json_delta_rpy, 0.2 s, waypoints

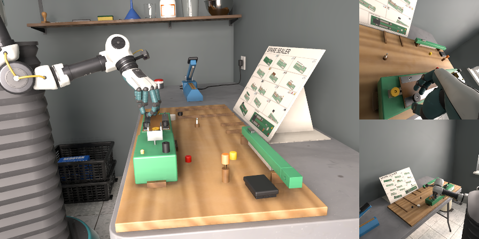R 430 -342 95, -1 1 -100, 40 -92 -1, 24, tips 13 27 124, 25 67 126, 6 65 125, -10 41 59, -22 41 53. Base. Camera 121 -1201 315, 42 87 -27, 89 -45 -5

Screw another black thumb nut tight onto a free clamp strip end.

{"arm": {"position": {"x": 0.7, "y": -0.4, "z": 0.1}, "rotation": {"roll": -0.1, "pitch": -0.4, "yaw": 31.3}, "grip": 0.26, "thumb": {"thumb_x": 1.9, "thumb_y": 0.1, "thumb_z": 0.0}, "index": {"index_x": 0.0, "index_y": 0.9, "index_z": 0.0}, "middle": {"middle_x": 0.0, "middle_y": 1.9, "middle_z": 0.5}, "ring": {"ring_x": 0.0, "ring_y": -0.9, "ring_z": 4.8}, "little": {"little_x": 0.6, "little_y": -1.6, "little_z": 4.5}}, "base": {"forward": -0.6, "left": 0.0, "turn_left": 0.0}}
